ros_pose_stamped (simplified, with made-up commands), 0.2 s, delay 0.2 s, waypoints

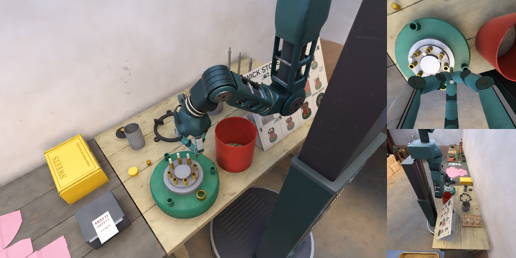R 164 228 183, 1 -1 -100, -75 -66 0, 2, tips 0 -9 152, 8 5 152, -8 5 152. Base. Camera -197 460 707, 58 -37 -72, -61 -79 -9
pose: {position: {x: 0.1642, y: 0.2282, z: 0.1827}, orientation: {x: 0.911, y: -0.412, z: 0.005, w: 0.003}}
gripper: {position: 0.0020}
thumb: {thumb_x: 0.0000, thumb_y: -0.0088, thumb_z: 0.1518}
index: {index_x: 0.0082, index_y: 0.0047, index_z: 0.1524}
middle: {middle_x: -0.0083, middle_y: 0.0048, middle_z: 0.1523}
base: {forward: 0.0000, left: 0.0000, turn_left: 0.000}

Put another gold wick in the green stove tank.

pose: {position: {x: 0.1554, y: 0.2456, z: 0.1797}, orientation: {x: 0.936, y: -0.352, z: 0.001, w: 0.002}}
gripper: {position: 0.0000}
thumb: {thumb_x: 0.0000, thumb_y: 0.0034, thumb_z: 0.1451}
index: {index_x: -0.0078, index_y: -0.0047, index_z: 0.1416}
middle: {middle_x: 0.0077, middle_y: -0.0046, middle_z: 0.1416}
base: {forward: -0.0002, left: 0.0000, turn_left: 0.000}
